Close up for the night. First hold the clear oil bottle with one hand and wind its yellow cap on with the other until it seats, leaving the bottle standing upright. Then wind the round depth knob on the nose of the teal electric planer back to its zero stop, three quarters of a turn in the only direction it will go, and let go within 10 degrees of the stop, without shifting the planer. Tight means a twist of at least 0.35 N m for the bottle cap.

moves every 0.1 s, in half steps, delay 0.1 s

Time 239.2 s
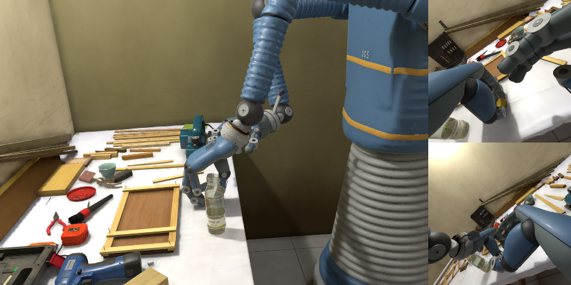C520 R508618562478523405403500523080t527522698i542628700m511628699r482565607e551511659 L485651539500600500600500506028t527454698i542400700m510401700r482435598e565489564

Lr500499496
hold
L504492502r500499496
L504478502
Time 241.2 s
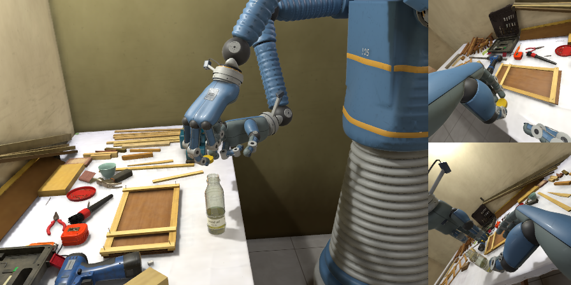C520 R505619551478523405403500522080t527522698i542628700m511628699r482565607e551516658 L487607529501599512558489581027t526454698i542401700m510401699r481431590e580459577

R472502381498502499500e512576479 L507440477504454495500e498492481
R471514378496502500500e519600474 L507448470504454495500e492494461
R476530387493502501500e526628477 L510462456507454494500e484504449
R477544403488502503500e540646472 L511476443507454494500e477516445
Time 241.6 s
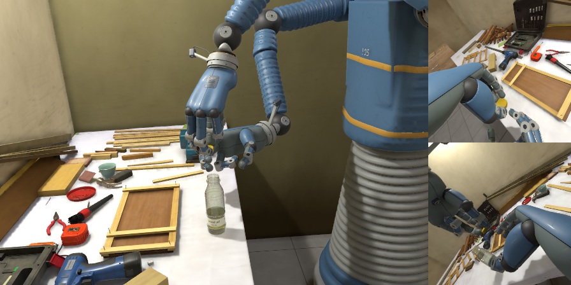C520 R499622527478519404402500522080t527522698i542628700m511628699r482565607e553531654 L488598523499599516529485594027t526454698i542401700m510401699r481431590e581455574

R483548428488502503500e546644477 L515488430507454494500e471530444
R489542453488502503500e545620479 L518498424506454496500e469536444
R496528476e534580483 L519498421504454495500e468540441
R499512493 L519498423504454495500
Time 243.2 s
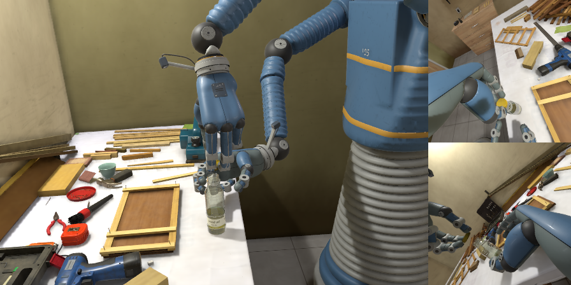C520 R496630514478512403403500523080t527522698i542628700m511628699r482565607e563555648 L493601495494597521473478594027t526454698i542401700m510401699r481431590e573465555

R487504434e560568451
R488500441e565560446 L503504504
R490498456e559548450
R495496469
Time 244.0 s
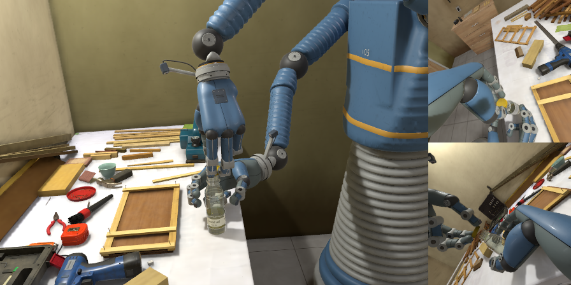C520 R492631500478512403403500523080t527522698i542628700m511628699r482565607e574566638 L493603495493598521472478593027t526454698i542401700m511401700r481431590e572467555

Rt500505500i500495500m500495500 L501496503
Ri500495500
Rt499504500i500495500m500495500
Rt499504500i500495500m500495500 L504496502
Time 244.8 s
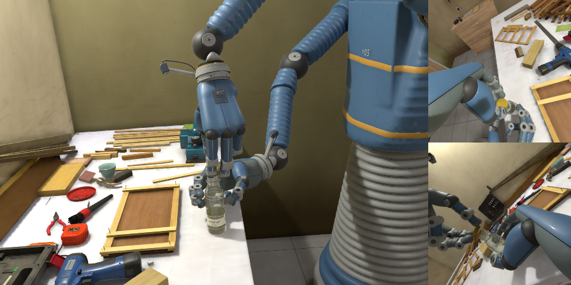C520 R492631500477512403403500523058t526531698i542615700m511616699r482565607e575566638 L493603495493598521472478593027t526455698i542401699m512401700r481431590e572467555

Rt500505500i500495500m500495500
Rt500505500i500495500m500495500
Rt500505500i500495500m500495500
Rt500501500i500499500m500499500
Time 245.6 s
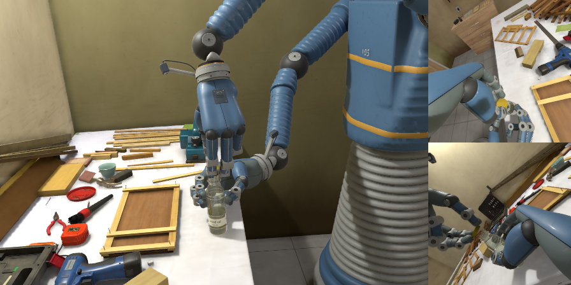C520 R492631500477512403403500523045t527539697i541609699m511610699r482565602e575566638 L493603495493598521472478593027t526455698i542401699m512402700r481431590e572467555

Ri498484496m499485495r500500495
hold
Rr500501496 Lt502490498m499506498
Rt502530492r500501496
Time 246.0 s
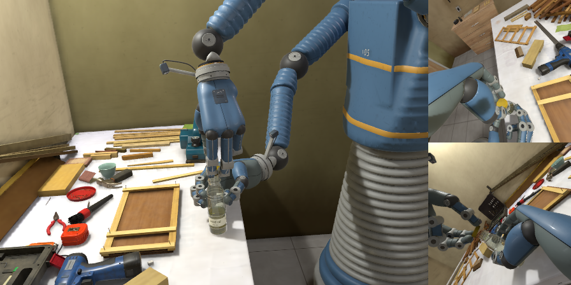C520 R492631500477512403403500523043t527539697i541608699m511609699r482565597e575566638 L493603495493598521472478593027t526455698i542401699m512402700r481431590e572467555

hold
Rr500501496
hold
Rr500502497
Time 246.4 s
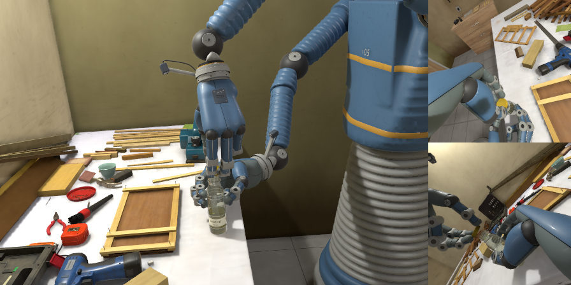C520 R492631500477512403403500523043t527539697i541608699m511609699r482566592e575566638 L493603495493598521472478593027t527455698i542401699m511402700r481431590e572467555

R504494506
Rr499502499
hold
hold
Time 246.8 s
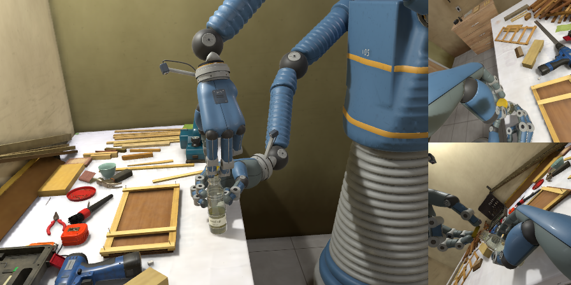C520 R492631500477512403403500523043t527539697i541608699m511609699r481569590e574566638 L493603495493598521472478593027t527455698i542401699m511402700r481431590e572467555

hold
L502498501
L500500500
L503504499
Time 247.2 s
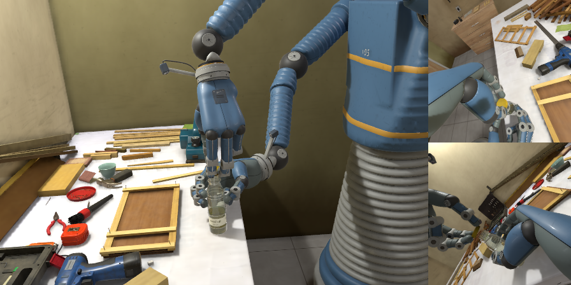C520 R492631500477512403403500523043t526539697i541608699m511609699r481569590e574566638 L493604495493598521472478593027t527455698i542401699m511402700r481431590e572467555

L502506501
L504508502
L503508504
L503508504
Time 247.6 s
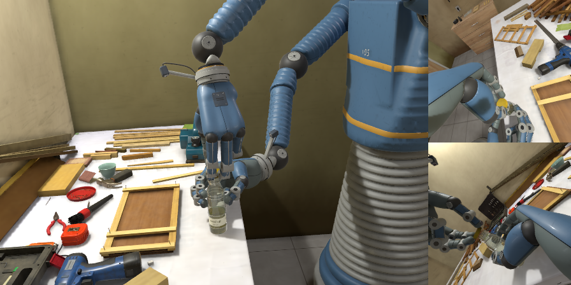C520 R492631500477512403403500523043t526539697i541608699m511609699r481569590e574566638 L493606494493598521472478593027t527455698i542401699m511402700r481431590e571468555

L503508504
L501510503
L502510501t500491498
L504496502
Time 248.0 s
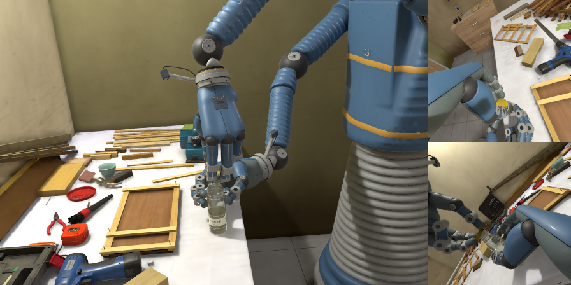C520 R492631500477512403403500523043t526539697i541608699m511609699r481569590e574566638 L492607494493598521472478593027t527455698i542401699m511402699r481431590e571470555

hold
L503494504
hold
hold
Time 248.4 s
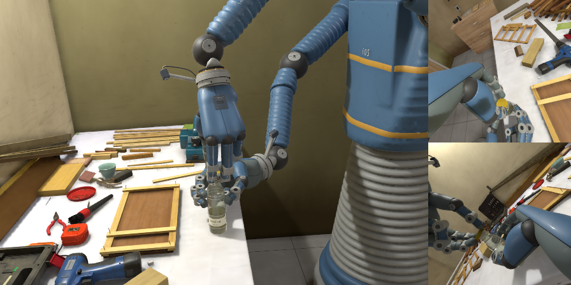C520 R492631500477512403403500523043t526539697i541608699m511609699r481569590e574566638 L493607494493597521472478593027t527455698i542401699m511403699r481431590e571469555

hold
L501496507
L499498511
L500498515
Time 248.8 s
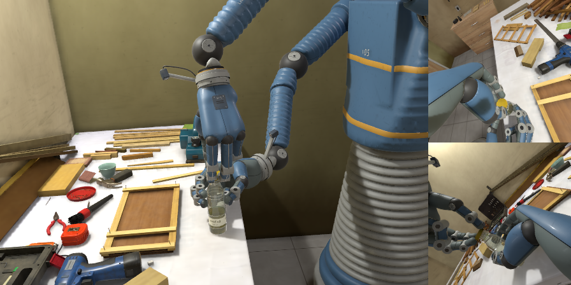C520 R492631500477512403403500523043t526539697i541608699m511609699r481569590e574566638 L492607495493598521472478593027t527455698i542401699m511403699r481431590e571469555

L500498515498500499500t499492499m500504499
L499498517488500497500i499503499m500503499
L497500516477500493500t500493498
L498500519467500491500t501492498e477568562
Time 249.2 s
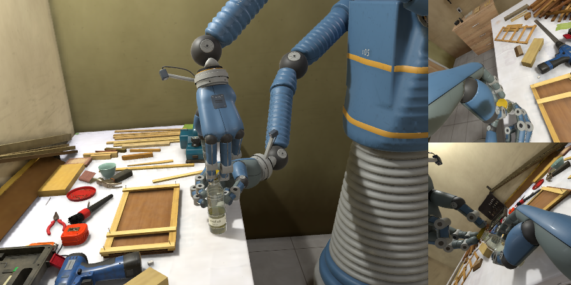C520 R492631500477512403403500523043t526539697i541608699m511609699r481569590e574566638 L492607496495599516472483594027t526455698i541402699m511402700r481431590e570472560

R505494504 L499502517465500490500m500505498e480570552
L500500509475500493500t501492499i500503500e485552524
L502504501t501494499i500502500e486538496
Lt501497500i501500500m500503499r500501502e489526482
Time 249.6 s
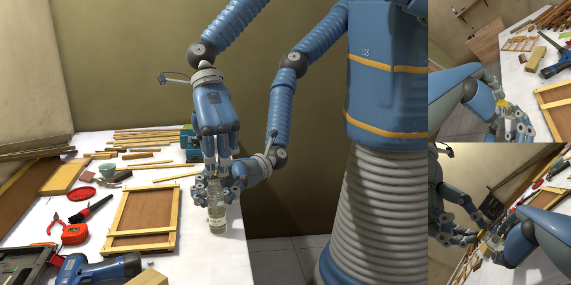C520 R492631500478512403403501523043t526539697i541608699m510609699r481569590e575566638 L492607498500600500471500596021t526450697i541404699m511402699r481431590e569477568

Lr500502504
Lr500502505
hold
hold
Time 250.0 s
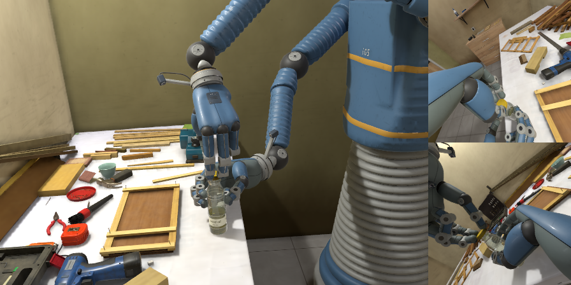C520 R492631500477512403403501523043t526539697i541608699m510609699r481569590e575566638 L492607497500600501471499596022t526450697i542403699m511402700r482433595e569477567

Lt501497499i500501500m500504499r500500502
Rt501530492 L504496502500500500500
hold
hold
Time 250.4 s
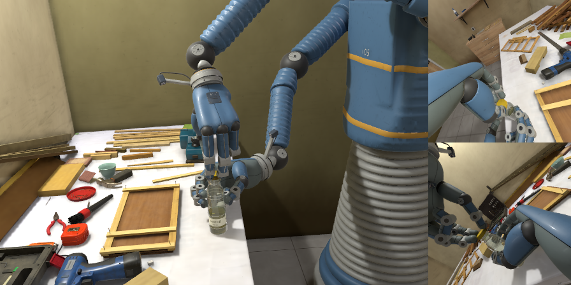C520 R492631500477512403403501523043t526539697i541608699m510609699r481569590e574566638 L492607497500600501471499596021t526451697i542404699m511403700r482433597e569477567

hold
L504496502
hold
L504496502
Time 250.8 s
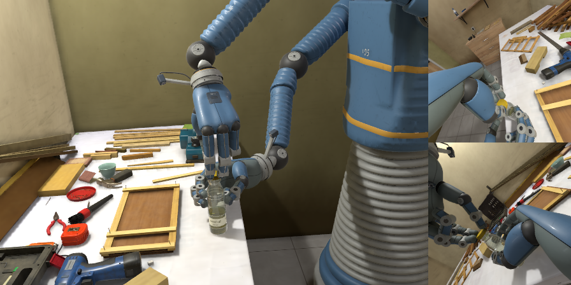C520 R493631500477512403403501523043t526539697i541608699m510609699r481569590e574566638 L492607497500600501471499596021t526451697i542404699m511403700r482433597e569476567

hold
hold
L504496502
hold
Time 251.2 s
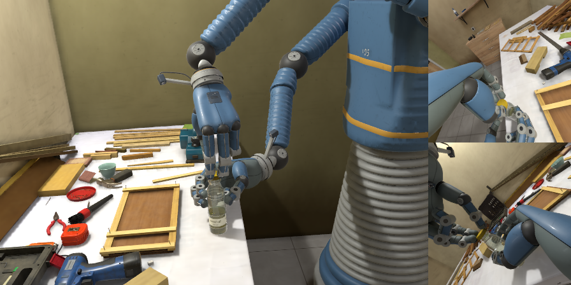C520 R493631500477512403403501523043t526539697i541608699m510609699r481569590e574565638 L492607497500600501471499596021t526451697i542404699m511403700r482433597e569476567

hold
Lt501496500
Lt501497500i500499500m500502499
Lt501502500i500494500m500496499r500501504
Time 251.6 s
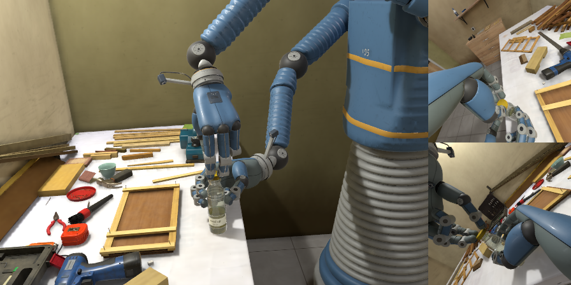C520 R492631500477512403403500523043t526539697i541608699m510609699r481569590e574565638 L492607497500600501471499596021t526450698i542404699m511404700r482433597e569476567

Lt500508500i500488501m500488500r500502508
Lt500511501i500486501m500485501r500501508
Lt500511501m500489501r500501506
Lt500506500
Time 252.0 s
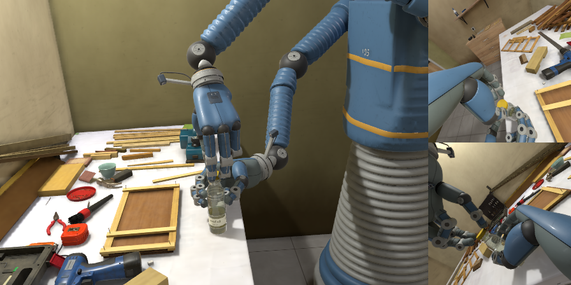C520 R492631500477512403403500523043t526539697i541608699m510609699r481569590e574565638 L492607497500600501471499596045t526461698i542390700m511389700r482435605e569476567

Lt500502500
hold
L503500504
L502510505t500499500e489528486
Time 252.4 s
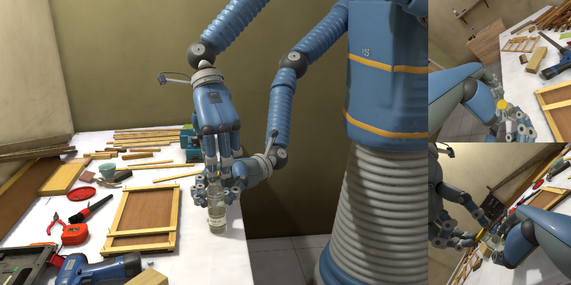C520 R492631500477512403403500523043t526539697i541608699m510609699r481569590e574565638 L492607497500600501471499596049t526463698i542388700m511388700r482436607e569476567

L501518507497500501500e486532482
L500518509e485532480
L501512507e488526479
L502504505498500499500e490524480
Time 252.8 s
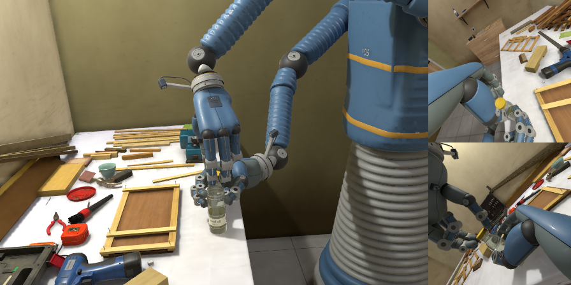C520 R492631500477512403403500523043t526539697i541608699m510609699r481569590e574565638 L492610498500600499471500596048t526462698i542388700m511388700r482436607e568478566

hold
hold
Lt500495500i500506500m500506500
hold
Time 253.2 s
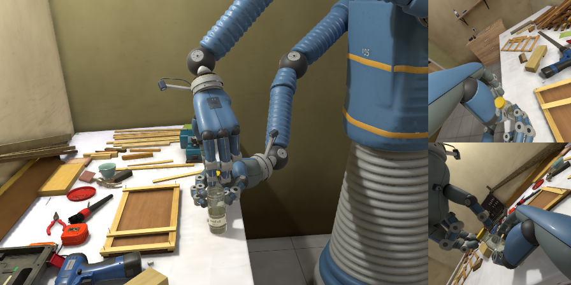C520 R492631500477512403403500523043t526539697i541608699m510609699r481569590e574565638 L492611498500600499471501596045t526461698i542390700m511389700r482436607e568479566

L504496502t500495500i500506500m500506500
L504496502t500496500i500506500m500506500
Lt500496500i500506500m500506500
Lt500496500i500506500m500506500
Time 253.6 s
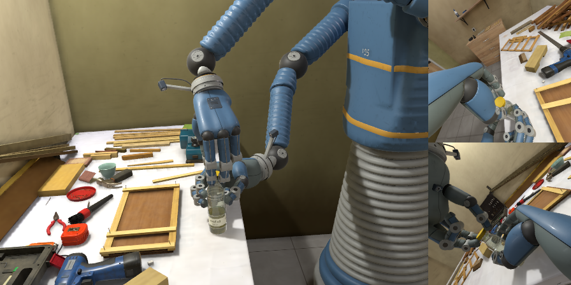C520 R492631500477512403403500523043t526539697i541608699m510609699r481569590e574565638 L492611498500600499471501596031t527456698i542399700m511398700r482436607e568478566

Lt500501500i500506500m500501500
Lt500495498i499503499m500503498r500500499
Lt501488497i499504498m500506497r500500496
Lt501485497i499504498r500500495
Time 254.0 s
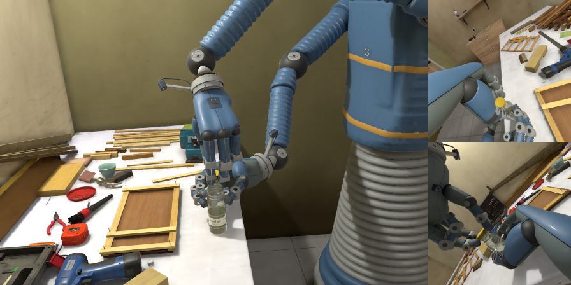C520 R492631500477512403403500523043t526539697i541608699m510609699r481569590e574565638 L492611498500600499471501596029t527455698i542401700m511399700r482435604e568479566

Lt501488497r500500495
L503496504r500500495
L503498504500510500500m499506498r500500495
L504498502499532502500t501489498r500499495e503488495
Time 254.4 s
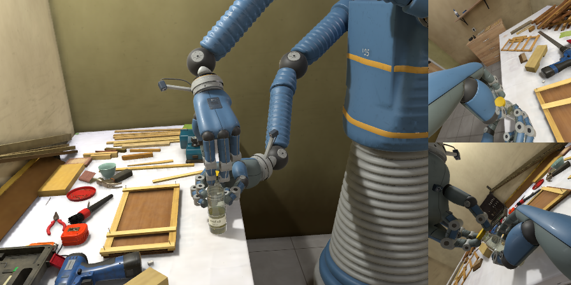C520 R492631500477512403403500523043t526539697i541608699m510609699r481569590e574565638 L492611498501600499472501596029t527454698i542400700m511399700r482435598e568478566

L502496501499560502500t501488498r500499496e514460489
L504496502499586502500t501486497i499506498m500507498r500499496
L504498502500602500500t501484496i499507498r500499496
L503498504500610500500m500507497r500499497
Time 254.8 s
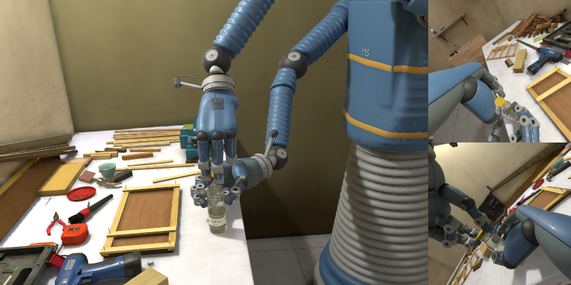C520 R492631500477512403403500523043t526539697i541608699m510609699r481569590e574566638 L492611497500600499517501599028t527454698i542401700m511399700r482434593e573468567

L503498504500614500500r500498498
L503498504500614500500r500498498
L505498504499614502500
L505498503499614502500e489506420
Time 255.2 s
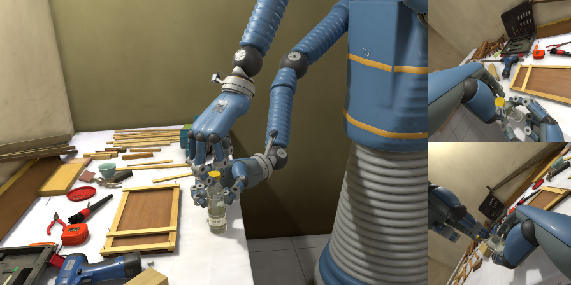C520 R492631500477512403403501523043t526539697i541608699m510609699r481569590e574566638 L492611498500600500576500565028t527454698i542401700m511400699r482432590e575462563

L505498503499618502500e489510382
L502496501502622501500e491516350
L502496501502624501500
L503496499504624502500
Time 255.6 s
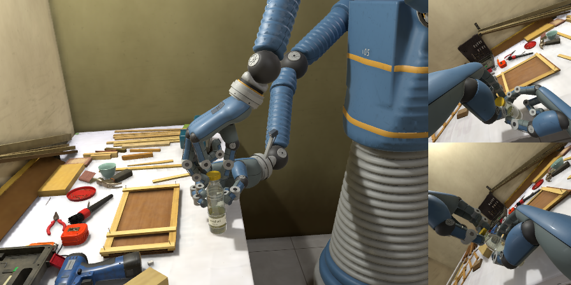C520 R492631500477512403403501523043t526539697i541608699m510609699r481569590e574565638 L492611498500600499599500488028t527454698i542401700m511400699r482432590e575462544

L504496500504626502500
R505494503 L504498500504626502500
L504498497502620501500
L504498497502610501500
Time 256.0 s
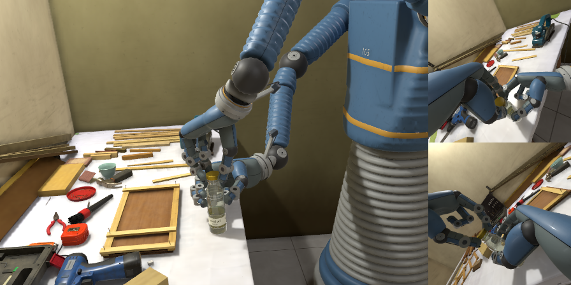C520 R492631500477512403403501523043t526539697i541608699m510609699r481569590e574565638 L492611498500600500570500429028t527454698i542401700m511400699r482432590e572475527

L504498497502598501500
L504498500502584501500t500485496m500506498r500499500
L504496500502558501500t500493499i500503499m500503499
R505494504 L504496502500530500500t500501500i500499500m500499500r500501500
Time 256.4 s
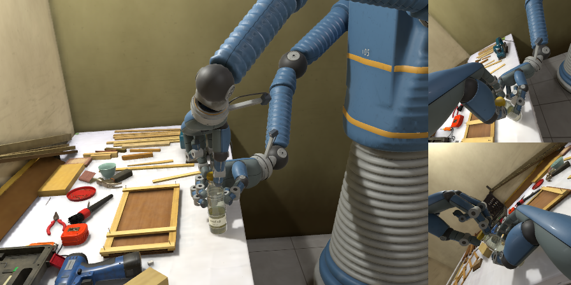C520 R492631500477512403403501523043t526539697i541608699m510609699r481569590e574565638 L493611498501600501524501403029t527454698i542401700m511399699r482431590e569491519

Lt500502500i500498500m500498500r500501500
L501496503t500503500i500497500m500497500
R503494504 Lt500504500i500496500m500496500
Lt500507500i500490500m500491500r500502505
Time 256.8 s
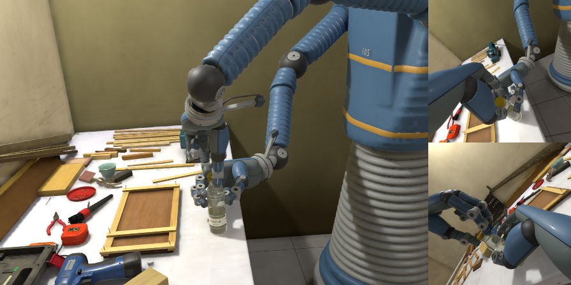C520 R492631500477512403403500523043t526539697i541608699m510609699r481569590e574565638 L492611498501600501520501402038t527459698i542396700m511395700r482432590e568493519

Lt500504500r500502508
Lr500501510
R505494504 L503496504m500499500r500501509
Lr500501508
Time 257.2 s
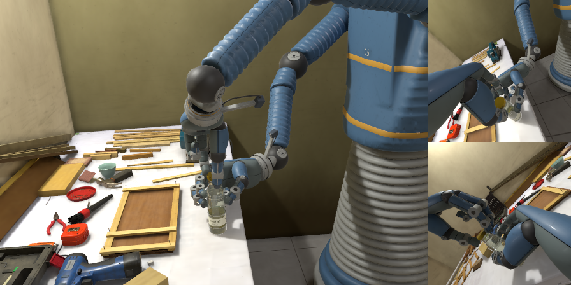C520 R492631500477512403403500523043t525539697i541608699m510609699r481569590e574565638 L492612498501600501520501402048t527462698i542388700m511388700r482434602e568493519

L503496504499494502500
L503496504499484502500r500501503
L503496504500474500500
L503494504500470500500
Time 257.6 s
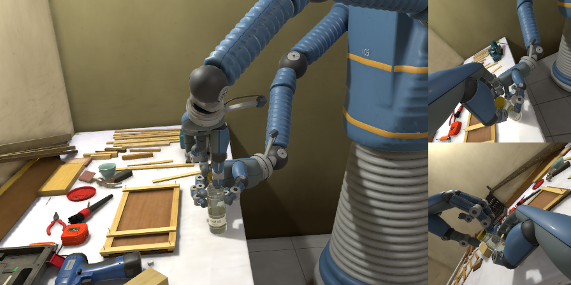C520 R493631500477512403403500523043t525539697i541608699m510609699r481569590e574565638 L492612498500600501530501405048t527462698i542388700m511388700r482436606e569490520

L503494504500468500500
L501494503499468502500
L503494504499470502500
L503496504500470500500e504492497
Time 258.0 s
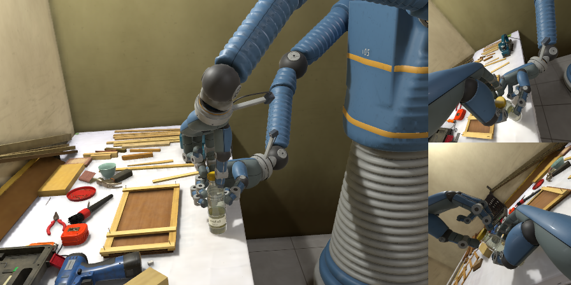C520 R492631500477512403403500523043t525539697i541608699m510609699r481569590e574565638 L492612498500600501546501411048t527462698i542388700m511388700r482436606e570484522

L503496504500458500500
L501496503500430500500
L501494503499402502500
L503492504497384501500
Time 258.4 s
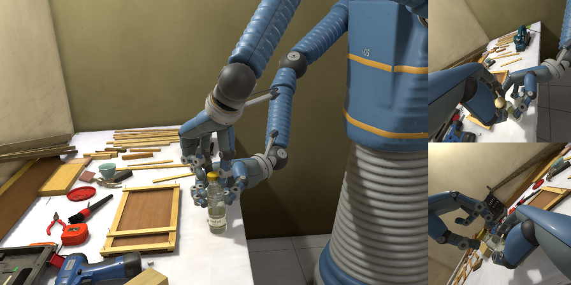C520 R492631500477512403403500523043t525539697i541608699m510609699r481569590e574565638 L491612498499600502575502434048t527462698i542388700m511388700r482436606e572474526

L505492503498376499500
L508494502498376499500
L508496502498376499500
L508498502497376496500e494496636
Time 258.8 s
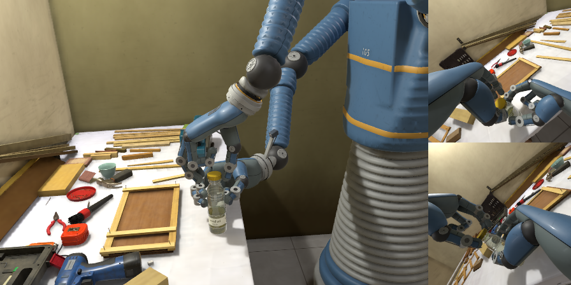C520 R493631500478511403403500523043t525539697i541608699m510609699r481569590e574566638 L491611498498600502599502513048t527462698i542388700m511388700r482436606e575461542

R503494504 L507498503497374496500e490514639
L506498505496378498500
L506496507496384498500
L506496507496418498500
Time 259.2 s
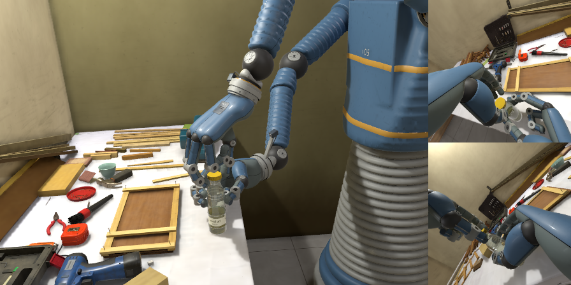C520 R492631500478512403403500523043t525539697i541607699m510609699r481569590e574565638 L492611497499600501571500571048t527462698i542388700m511388700r482436606e575462564

hold
R504494502 L502498505
hold
Rt503530492i499486497
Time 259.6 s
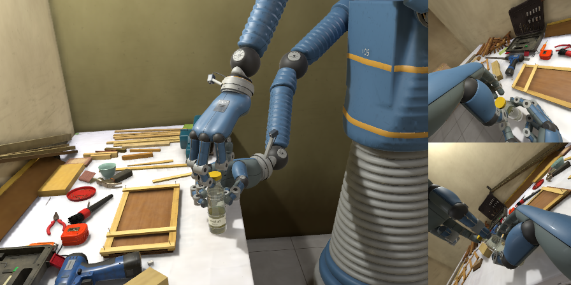C520 R492631500477512403403500523043t525539697i541607699m510609699r481569590e574565638 L492612497499600500556501583048t527462698i542388700m511388700r482436606e575464568

hold
hold
L503494504500500500500t500497500i500504500m500504500
L503492504t500495500i500505500m500505500
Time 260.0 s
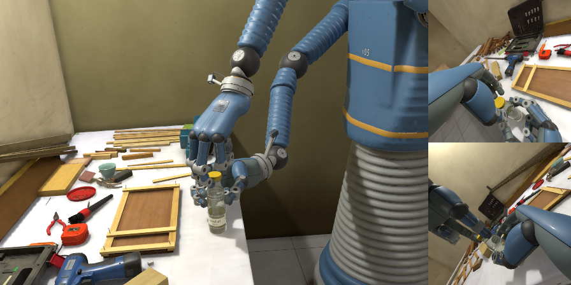C520 R492631500477512403403500523043t525539697i541607699m510609699r481569590e574565638 L492611498500600500557501582047t527462698i542389700m511389700r482436606e575464568

Lt500495500i500505500m500505500
Lt500496500i500505500m500505500
Lt500496500i500505500m500505500
Lt500496500i500505500m500505500
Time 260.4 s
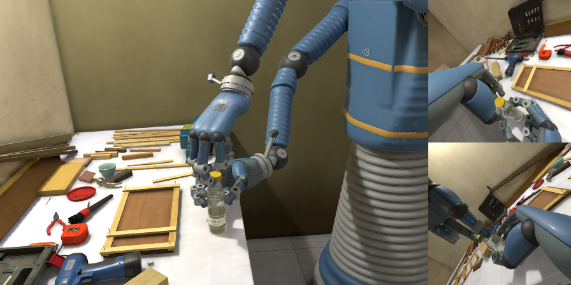C520 R492631500477512403403500523043t525539697i541607699m510609699r481569590e574565638 L492611498500600500556501583034t527456698i542396700m511396700r482436606e575463568

Lt499500500i500505500m500501500
L503496504500506500500i500505500
L502496501500540500500i500502500
L502496501500578500500t501487497i499504498m500506498r500499498
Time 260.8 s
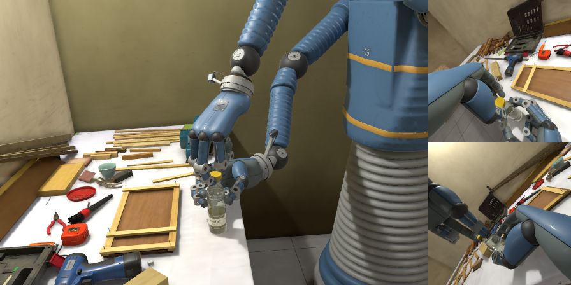C520 R492631500477512403403500523043t525539697i541607699m510609699r481569590e574565638 L492611498500600500562501579032t526457698i542401700m511397700r482436606e575463567

L504496500500608500500t503475494i498509497m499512496r500500495e495492392
Rt504530492 L504496502502618501500t504466490i497514495m499516494e498492358
L504496502502616501500t503468490r500500495
L503496504502612501500i498515495r500500495
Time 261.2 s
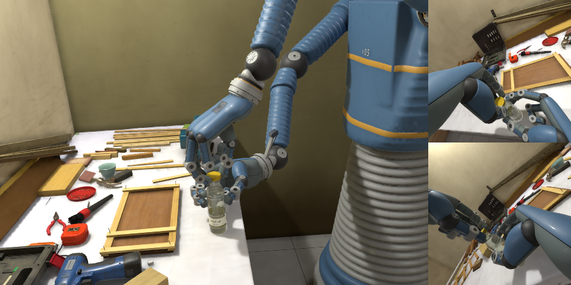C520 R492631500477512403403501523043t526539697i541608699m510609699r481569590e574565638 L492611498500600499597500524027t528453698i541401699m511399699r482435601e576460550

L505496503502592501500r500499495
R505494504 L505496503504568502500t502469490r500499496
L505496503504548502500r500499496
L504496502502540501500r500499496
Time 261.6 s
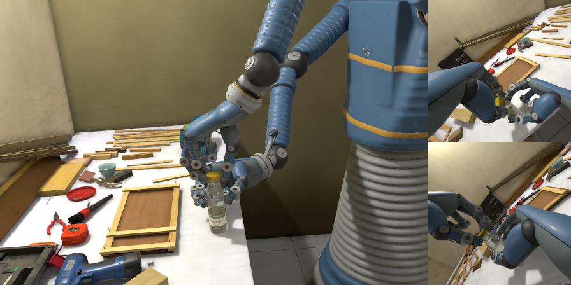C520 R492631500477512403403501523043t527539697i541608699m510608699r481569590e574565638 L492611498500600499597500477027t527453698i542401699m511399699r482434595e577461532

L504496502502538501500
L502496501502540501500r500498497
L502496501502540501500
L502496501500540500500
